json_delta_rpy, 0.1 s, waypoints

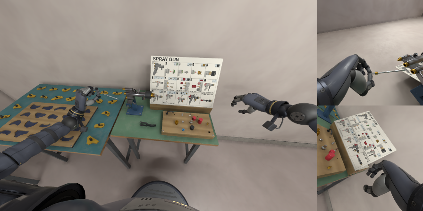R 546 -361 972, 41 1 -91, 72 61 33, 30, tips 15 24 125, 24 69 126, 6 69 125, -10 40 66, -22 39 59. L 525 374 1033, 86 -51 -2, 1 5 -100, 0, tips 17 -37 105, 19 -53 107, 7 -44 66, -10 -41 59, -22 -41 54. Base. Camera 128 10 1395, 67 8 -74, 12 -99 0

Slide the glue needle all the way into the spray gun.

{"right": {"position": {"x": -0.4, "y": 0.1, "z": -0.4}, "rotation": {"roll": 0.1, "pitch": 0.5, "yaw": -0.5}, "thumb": {"thumb_x": 0.1, "thumb_y": -0.2, "thumb_z": 0.0}, "index": {"index_x": -0.7, "index_y": 0.7, "index_z": 0.0}, "middle": {"middle_x": 0.0, "middle_y": 0.1, "middle_z": 0.1}, "ring": {"ring_x": 0.0, "ring_y": 0.0, "ring_z": 0.1}, "little": {"little_x": 0.2, "little_y": 0.0, "little_z": 0.1}}, "left": {"position": {"x": 13.3, "y": -1.9, "z": -12.1}, "rotation": {"roll": -7.6, "pitch": 1.3, "yaw": 5.8}, "thumb": {"thumb_x": 0.5, "thumb_y": -1.8, "thumb_z": -0.7}, "index": {"index_x": -0.3, "index_y": 1.3, "index_z": -0.8}, "middle": {"middle_x": 0.0, "middle_y": -0.1, "middle_z": 0.0}, "ring": {"ring_x": -0.2, "ring_y": -0.2, "ring_z": -0.4}, "little": {"little_x": 0.4, "little_y": 0.0, "little_z": 0.1}}}
